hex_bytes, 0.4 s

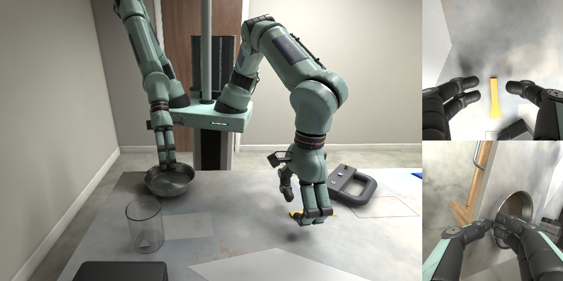R -142 375 626, 17 82 -55, 24 -57 -78, 3, tips 0 -13 177, 15 13 179, -15 12 177. L 210 383 430, 1 100 0, -17 0 99, 48, tips 0 36 160, 15 -34 161, -15 -34 162. Camera 411, 0 42 91, 100 0 0

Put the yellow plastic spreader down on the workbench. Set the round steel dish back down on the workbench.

8038007F3800800800DED8007787F68008877F88008938027F58066057FF81680199F8008278368007E38308007E1830
